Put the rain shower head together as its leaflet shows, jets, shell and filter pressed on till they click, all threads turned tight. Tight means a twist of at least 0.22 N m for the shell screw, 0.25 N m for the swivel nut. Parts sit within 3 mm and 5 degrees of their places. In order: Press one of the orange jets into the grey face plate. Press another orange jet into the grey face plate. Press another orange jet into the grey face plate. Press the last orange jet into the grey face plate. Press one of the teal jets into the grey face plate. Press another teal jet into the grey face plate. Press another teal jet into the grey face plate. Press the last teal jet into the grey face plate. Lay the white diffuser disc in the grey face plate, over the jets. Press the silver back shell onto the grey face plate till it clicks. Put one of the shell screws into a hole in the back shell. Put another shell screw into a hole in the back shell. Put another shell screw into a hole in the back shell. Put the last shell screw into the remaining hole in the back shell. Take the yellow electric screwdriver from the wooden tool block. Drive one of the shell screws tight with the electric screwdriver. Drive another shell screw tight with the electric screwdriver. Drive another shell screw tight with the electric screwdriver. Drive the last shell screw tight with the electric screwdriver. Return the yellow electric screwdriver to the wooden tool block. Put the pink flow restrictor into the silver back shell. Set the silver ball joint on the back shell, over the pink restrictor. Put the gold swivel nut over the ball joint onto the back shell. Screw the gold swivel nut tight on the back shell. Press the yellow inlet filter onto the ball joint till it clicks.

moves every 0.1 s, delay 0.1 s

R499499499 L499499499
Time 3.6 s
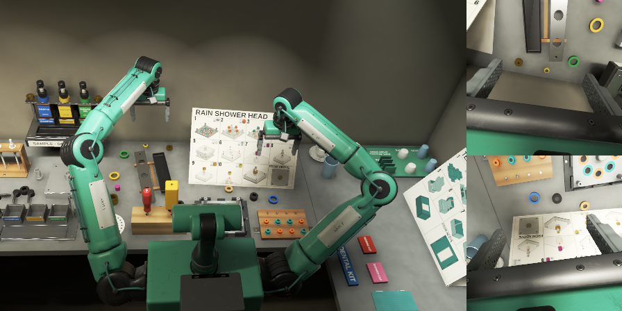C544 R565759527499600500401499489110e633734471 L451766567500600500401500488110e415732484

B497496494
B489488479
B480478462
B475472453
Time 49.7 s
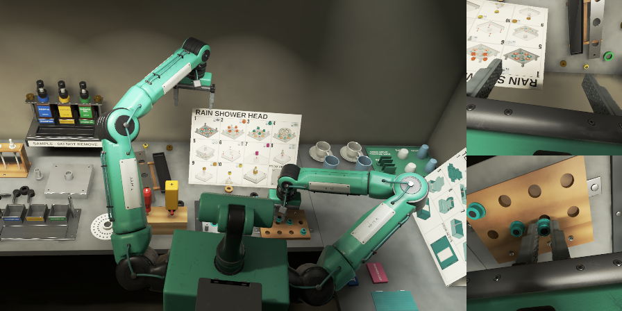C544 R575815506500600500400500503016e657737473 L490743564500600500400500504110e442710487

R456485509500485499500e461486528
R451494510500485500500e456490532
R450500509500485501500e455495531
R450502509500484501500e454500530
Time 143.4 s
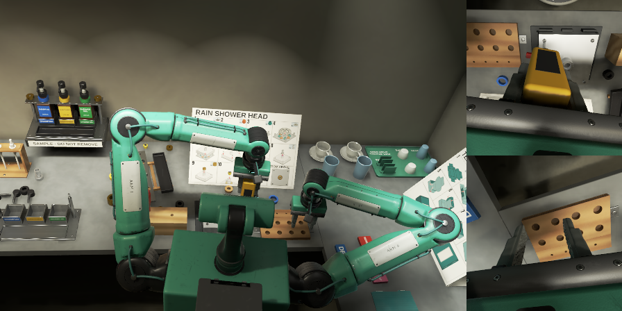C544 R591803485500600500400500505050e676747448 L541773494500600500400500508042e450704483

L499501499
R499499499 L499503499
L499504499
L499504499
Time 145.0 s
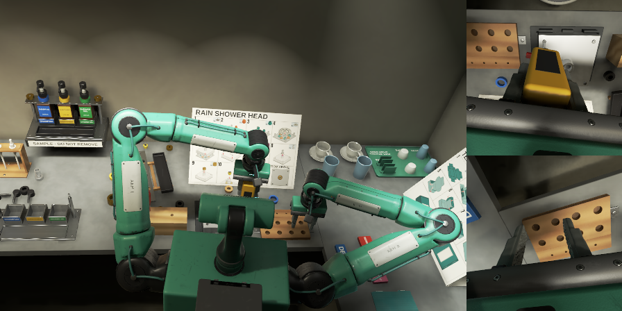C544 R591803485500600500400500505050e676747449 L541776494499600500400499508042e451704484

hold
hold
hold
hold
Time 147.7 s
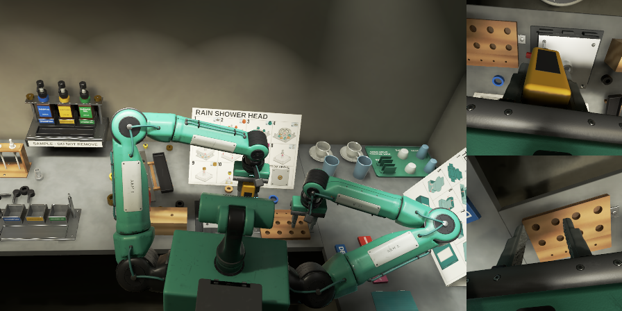C544 R591803485500600500400500505050e676748448 L541777494499600499400499499042e451703482

L499493498
L499490499
L499492499500500499500
L499497499
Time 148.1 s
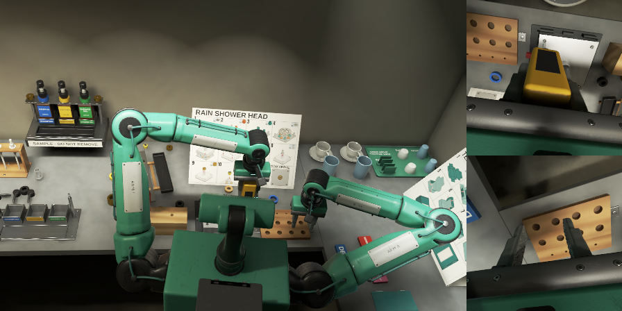C544 R591803485500600500400500505050e676747448 L541774494500600500400500496042e451702481

hold
hold
L497486509500502500500
L496476520500504500500
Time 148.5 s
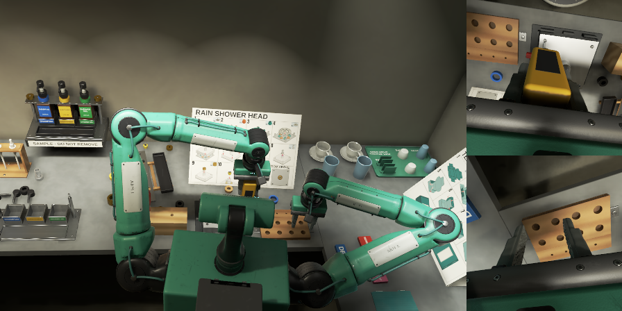C544 R591803485500600500400500505050e676747448 L541774494500600500400500496042e450703481

L494479534500504500500e499507510
L493489545500504500500e502511515
L493498550500505500500e503515519
L493505547501505500500e503517520
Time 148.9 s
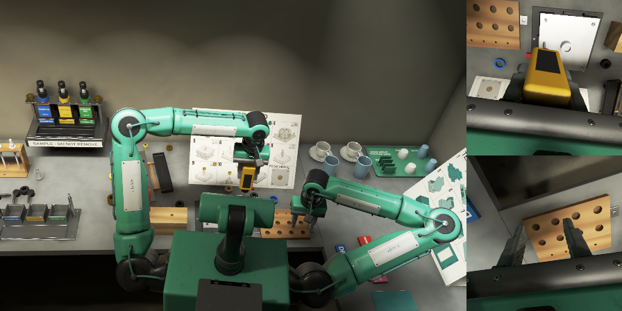C544 R591803485500600500400500505050e676747448 L540767510500600499400500503042e450707487

L494512534501504500500e502515517
L496516520501503500500e502512513
L498511508e501507507
Le501503503
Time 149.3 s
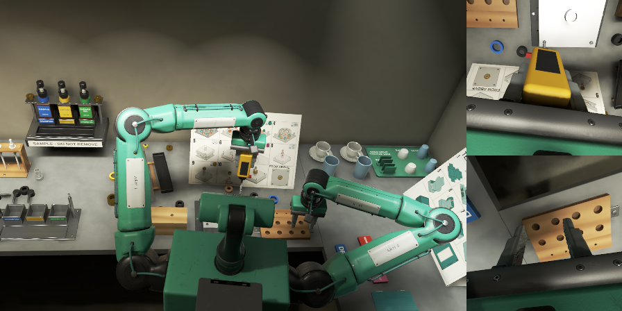C544 R591803485500600500400500505050e676747448 L538773524500600500400500508042e451712492

hold
hold
L498501499
L498504499
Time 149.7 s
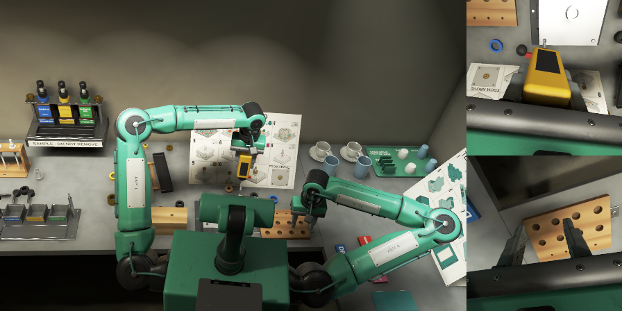C544 R591803485500600500400500505050e676747448 L538773524500600500400500508042e451712492

L499504499
L499503498
L499504498
L499504499
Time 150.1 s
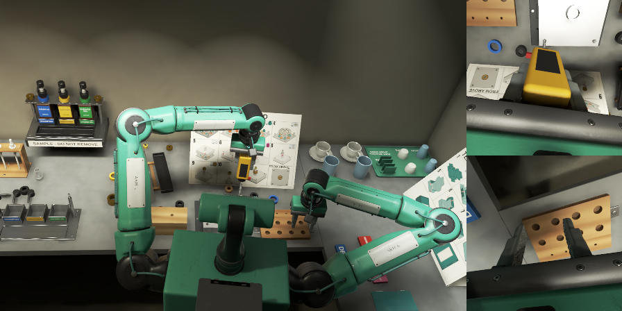C544 R591803485500600500400500505050e676747448 L538775524500600500400499508042e451713493

L499505499
L499506500
L499507500
hold
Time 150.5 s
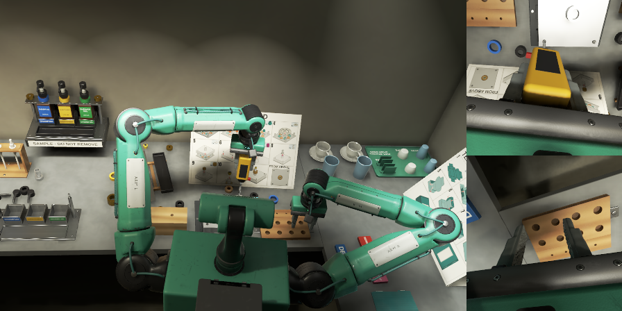C544 R591803485500600501400500505050e676747448 L538775524500600500400500508042e451713493

hold
hold
hold
hold
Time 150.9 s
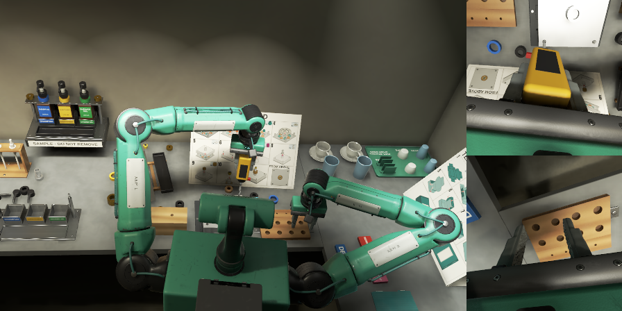C544 R591803485500600500400500505050e676747448 L538776524500600500400500508042e451713493

L499506499
hold
hold
hold
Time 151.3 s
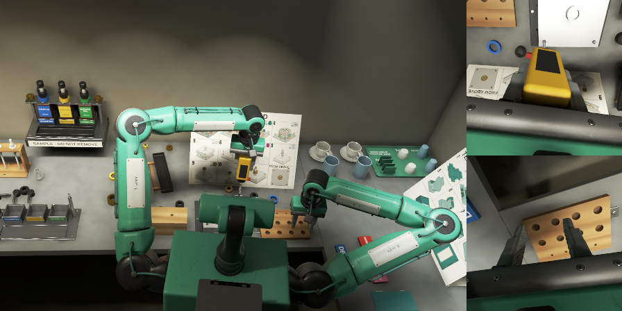C544 R591803485500600500400500505050e676747448 L538776524500600500400500508042e451713493

L499506500
hold
L499506499
hold
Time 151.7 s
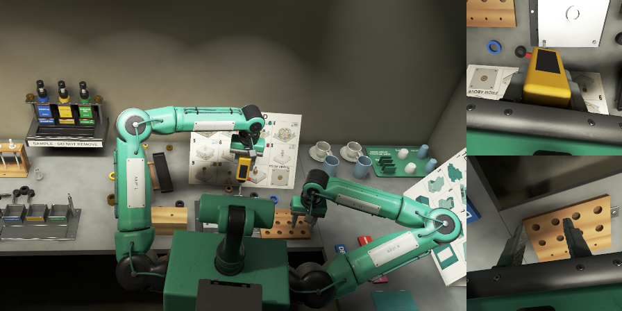C544 R591803485500600500400500505050e676747448 L538776524500600500400500508042e451713493

L499506499
hold
hold
L499506500
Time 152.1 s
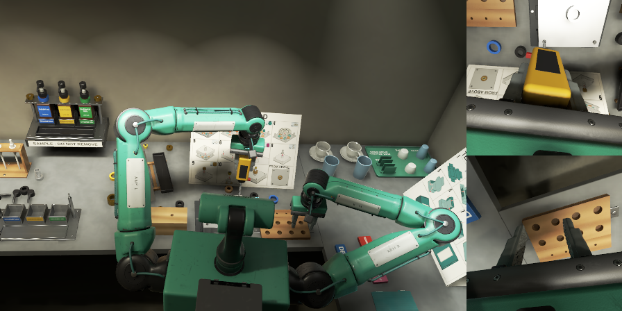C544 R591803485500600500400500505050e676747448 L538776524500600500400500508042e451713493

hold
hold
L499506499
hold
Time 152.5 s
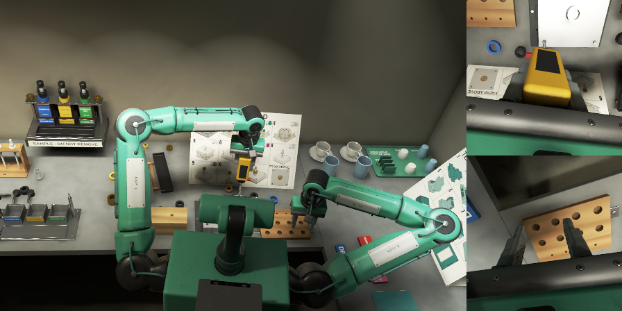C544 R591803485500600500400500505050e676747448 L538776524500600500400500508042e451713494

hold
hold
hold
hold
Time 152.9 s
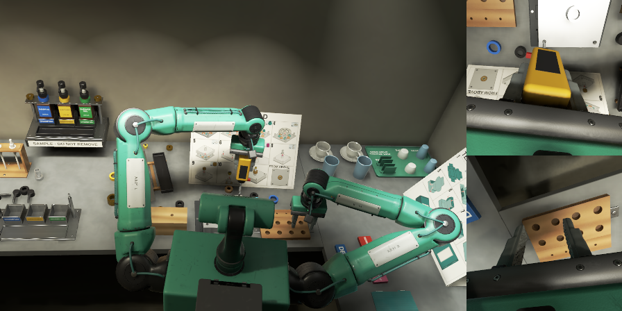C544 R591803485500600500400500505050e676747448 L538776524500600500400500508042e451713494

hold
L500506500
hold
hold
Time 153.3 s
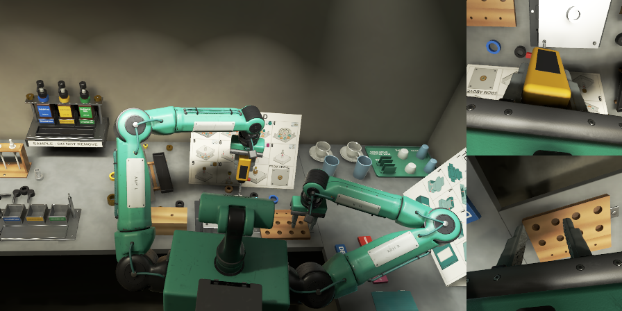C544 R591803485500600501400500505050e676747448 L538776524499600500400499507042e451713494

L499506499
hold
hold
L499503499500497499500
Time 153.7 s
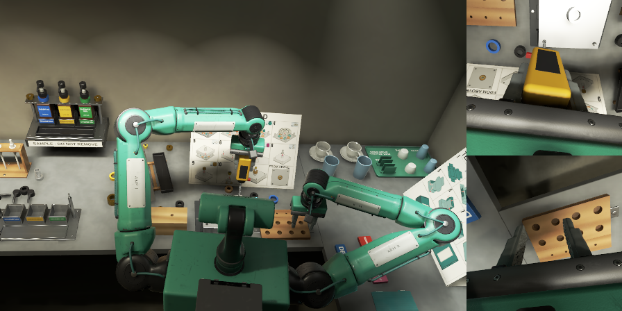C544 R591803485500600500400500505050e676747448 L538776524500600500400500506042e451713493

L499501499500492500500e503497497
L500499499500492500500
L500498499
L499494499
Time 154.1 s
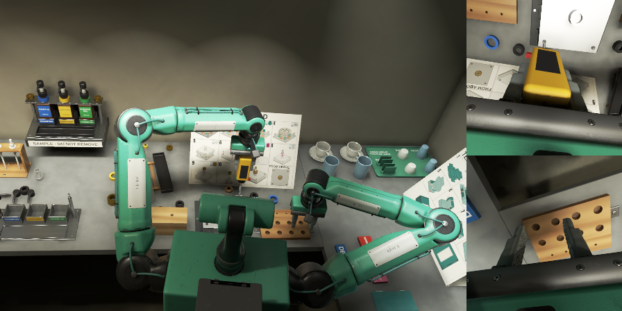C544 R591803485500600500400500505050e676748448 L538776524499600500400499497042e452712492

L499490499500499499500
hold
L499496498
hold
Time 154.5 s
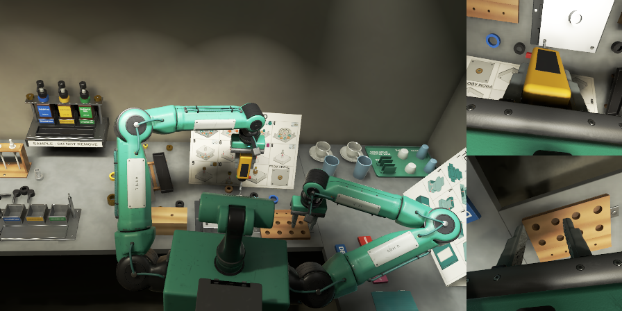C544 R591803485500600500400500505050e676748448 L538774524500600500400500496042e451711492

hold
L489487498500502500500
L477476496500504500500e482495491
L463478494500504500500e469496487
L453488493500504500500e460501487
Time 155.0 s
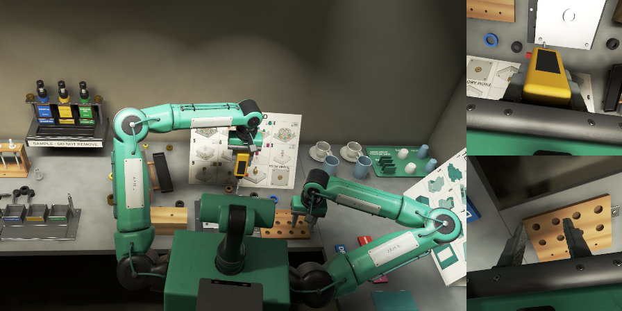C544 R591803485499600500400499505050e676747448 L532768523500600500400500500042e444710488

L449497493500505500500e454507488
L451504493500505500500e456510489
L463512494500504500500e467511493
L477516496500503500500e480510498
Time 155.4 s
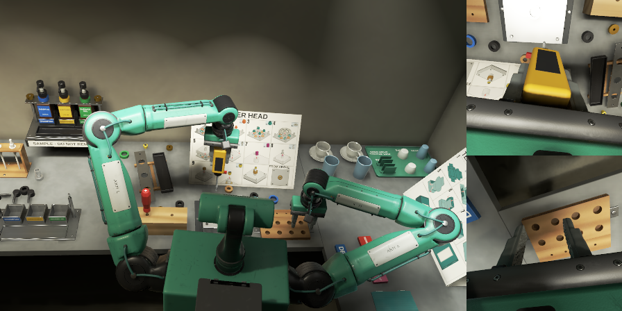C544 R591803485500600500400500505050e676748448 L512769522500600500400500506042e425713484

L490511497
hold
L500499499
hold
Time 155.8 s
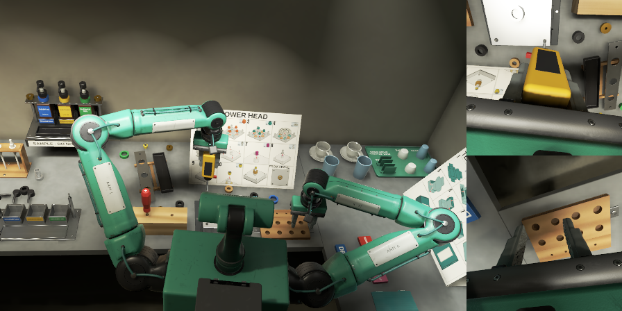C544 R591803485500600500400500505050e676748448 L508773521500600500400500508042e423715484

hold
L499501500
L499503500
L499504500
